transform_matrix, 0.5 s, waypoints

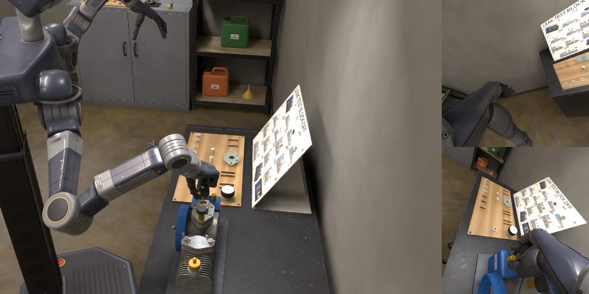R 421 -413 130, 1 0 -100, 80 60 1, 5, tips 15 36 125, 24 57 125, 5 54 124, -10 43 56, -22 42 51. L 422 298 360, 0 0 -100, -100 0 0, 96, tips 15 12 123, 21 -106 124, 4 -106 125, -13 -107 122, -28 -104 102. Base. Camera 156 -1294 887, 29 79 -55, 95 -32 4
right matrix: -0.599 0.801 0.014 0.421 0.801 0.599 -0.004 -0.413 -0.012 0.009 -1.000 0.130; gripper: 0.005; thumb: 0.015 0.036 0.125; index: 0.024 0.057 0.125; middle: 0.005 0.054 0.124; ring: -0.010 0.043 0.056; little: -0.022 0.042 0.051
left matrix: 0.000 -1.000 -0.002 0.422 -1.000 0.000 0.001 0.298 -0.001 0.002 -1.000 0.360; gripper: 0.096; thumb: 0.015 0.012 0.123; index: 0.021 -0.106 0.124; middle: 0.004 -0.106 0.125; ring: -0.013 -0.107 0.122; little: -0.028 -0.104 0.102
base: 0.000 0.000 0.000

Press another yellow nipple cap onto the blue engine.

right matrix: -0.599 0.800 0.014 0.421 0.800 0.599 -0.005 -0.414 -0.012 0.008 -1.000 0.127; gripper: 0.000; thumb: 0.013 0.047 0.121; index: 0.023 0.053 0.124; middle: 0.006 0.049 0.122
left matrix: 0.000 -1.000 -0.003 0.422 -1.000 0.000 0.003 0.298 -0.003 0.003 -1.000 0.359
